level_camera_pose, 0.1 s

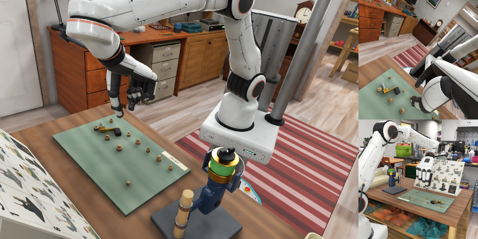R -100 384 635, 0 100 -1, 56 0 83, 15, tips 21 40 177, 26 92 178, 5 62 106, -14 57 94, -30 56 85. Base. Camera 520, 8 53 84, 99 -15 0
R475596409500600499556500583015t500500500i500500500m500500500r500500500l500500500 B500500500

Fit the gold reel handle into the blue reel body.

R472599412500600499569501573015
